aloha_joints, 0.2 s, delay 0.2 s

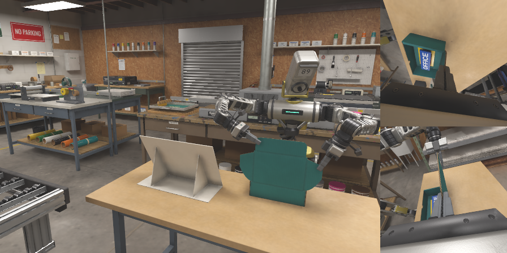R joints 107 31 -123 55 0 70 89, 583 -109 283, 0 88 -47, 100 0 0, 2. L joints 89 31 -80 57 -73 86 -64, 583 160 200, 0 -44 -90, 100 0 0, 2. Torso joints 399. Base. Camera 1789 97 638, -88 -41 -23, -42 91 0
[1.554, 0.536, -1.395, 0.992, -1.265, 1.496, -1.111, 0.02, 1.876, 0.539, -2.148, 0.958, -0.002, 1.224, 1.560, 0.02, 0.399, 0.000, 0.000, 0.000]

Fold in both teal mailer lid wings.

[1.554, 0.535, -1.396, 0.991, -1.265, 1.499, -1.112, 0.00, 1.910, 0.634, -2.126, 1.144, -0.052, 1.054, 1.433, 0.00, 0.399, 0.000, 0.000, 0.000]
